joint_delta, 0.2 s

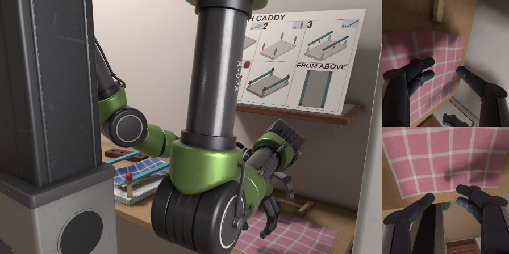R joints -4 -19 118 35 -94 98, 338 -153 69, 0 -8 -100, -1 -100 8, 36, tips 0 -27 145, 12 26 147, -12 26 147. L joints -21 16 59 89 -68 77, 514 -153 69, 0 -69 -72, -1 -72 69, 36, tips 0 27 146, 12 -26 146, -12 -26 146. Torso joints 729. Base. Camera -335 -455 501, 78 58 -24, 60 -80 1

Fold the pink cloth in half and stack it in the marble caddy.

R500500505500496503499t500500500i500500500m500500500 L499497509497500507501t500500500i500500500m500500500 T490 B500500500
